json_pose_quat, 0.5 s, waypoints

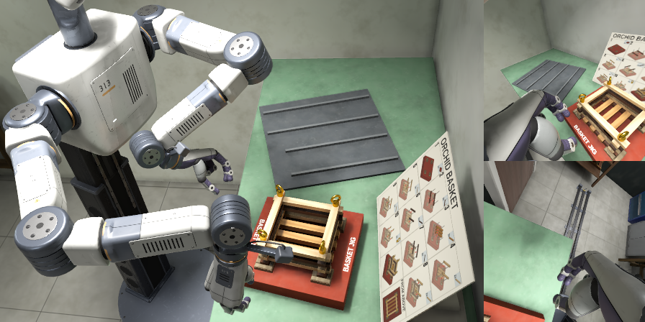R 613 -269 306, -8 46 -88, 1 -88 -47, 23, tips 15 28 125, 24 65 126, 7 66 125, -10 40 66, -21 39 59. L 385 -6 259, 50 -5 -87, -9 -100 0, 35, tips 15 -22 124, 23 -72 125, 7 -71 125, -10 -40 66, -21 -39 59. Base. Camera 968 -679 1198, -43 57 -70, 86 49 -12
{"right": {"position": [0.613, -0.269, 0.306], "rotation": [0.240, -0.970, -0.014, 0.040], "gripper": 0.023, "thumb": [0.015, 0.028, 0.125], "index": [0.024, 0.065, 0.126], "middle": [0.007, 0.066, 0.125], "ring": [-0.010, 0.040, 0.066], "little": [-0.021, 0.039, 0.059]}, "left": {"position": [0.385, -0.006, 0.259], "rotation": [0.014, 0.965, -0.042, 0.258], "gripper": 0.035, "thumb": [0.015, -0.022, 0.124], "index": [0.023, -0.072, 0.125], "middle": [0.007, -0.071, 0.125], "ring": [-0.010, -0.040, 0.066], "little": [-0.021, -0.039, 0.059]}, "base": [0.000, 0.000, 0.000]}

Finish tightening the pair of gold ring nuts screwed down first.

{"done": true}
